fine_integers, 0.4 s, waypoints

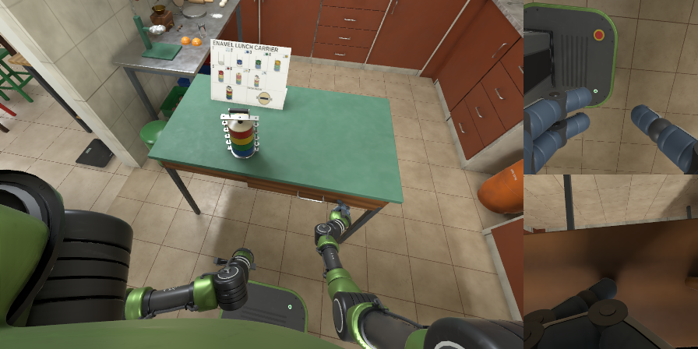R 596 -246 737, 92 -1 -38, 1 100 0, 0, tips 0 -4 144, 12 -33 60, -12 -33 60. L 203 96 865, 1 0 -100, 100 0 1, 32, tips 0 25 145, 12 -24 147, -12 -24 147. Base. Camera 97 14 1670, 52 11 -85, 21 -98 0
59639,-24550,73683,92,19618,-132,0,0,-387,14395,1152,-3266,5994,-1151,-3265,5962,20265,9596,86500,22232,22163,98,3246,0,2540,14550,1151,-2403,14682,-1152,-2429,14684,0,0,0

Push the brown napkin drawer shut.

60777,-24332,73753,53,19586,-78,0,0,264,14231,1151,-191,2610,-1151,-95,2494,20324,9609,86476,22237,22167,88,3261,0,2531,14544,1152,-2457,14697,-1152,-2500,14676,-22,-1,-5
